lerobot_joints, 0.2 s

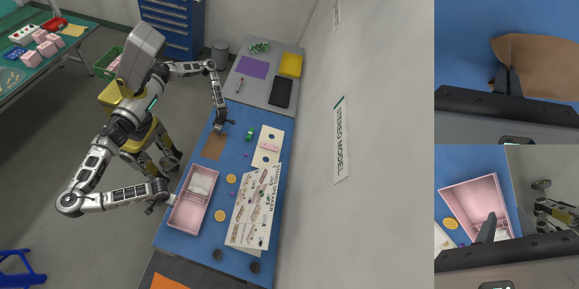R joints 108 86 -115 123 -93 84 -52, 330 -360 952, 0 0 -100, -100 1 0, 40. L joints 76 51 -108 100 76 -61 53, 410 235 794, 0 -4 -100, -1 -100 4, 3. Torso joints 437. Base. Camera 571 -568 1932, -10 53 -84, 95 31 8
{"right_j1.pos": 108.2, "right_j2.pos": 85.6, "right_j3.pos": -115.1, "right_j4.pos": 123.3, "right_j5.pos": -92.7, "right_j6.pos": 83.6, "right_j7.pos": -51.8, "right_grip.pos": 36, "left_j1.pos": 76.2, "left_j2.pos": 50.8, "left_j3.pos": -108.3, "left_j4.pos": 100.2, "left_j5.pos": 76.3, "left_j6.pos": -61.5, "left_j7.pos": 53.3, "left_grip.pos": 3, "t1.pos": 436.6, "forward.pos": 0.0, "left.pos": 0.0, "turn_left.pos": 0.0}

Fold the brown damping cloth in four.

{"right_j1.pos": 108.2, "right_j2.pos": 85.6, "right_j3.pos": -115.1, "right_j4.pos": 123.3, "right_j5.pos": -92.7, "right_j6.pos": 83.6, "right_j7.pos": -51.8, "right_grip.pos": 36, "left_j1.pos": 76.0, "left_j2.pos": 50.5, "left_j3.pos": -108.2, "left_j4.pos": 100.2, "left_j5.pos": 76.4, "left_j6.pos": -61.3, "left_j7.pos": 53.4, "left_grip.pos": 4, "t1.pos": 436.4, "forward.pos": 0.0, "left.pos": 0.0, "turn_left.pos": 0.0}
